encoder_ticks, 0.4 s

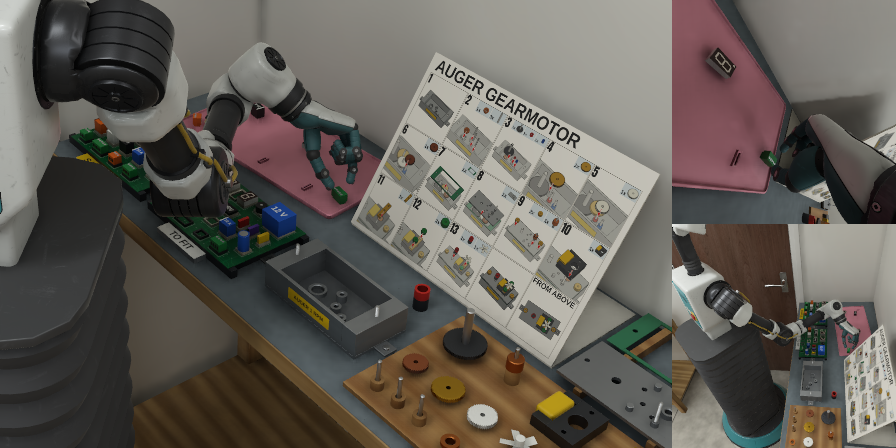R joints 28 7 61 -41 -89 44, 473 -427 43, -44 -28 -85, 54 -84 0, 12, tips 15 28 124, 15 66 125, 6 43 74, -10 40 66, -21 39 59. Torso joints 447. Base. Camera -1056 -419 1039, 81 0 -58, 4 -100 6
2369,2133,2746,1584,1036,2546,12,15,28,124,15,66,125,6,43,74,-10,40,66,-21,39,59,447,0,0,2048

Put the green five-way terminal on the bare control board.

2364,2133,2745,1584,1040,2550,11,15,28,124,15,65,125,6,43,74,-10,40,66,-21,39,59,447,0,0,2048
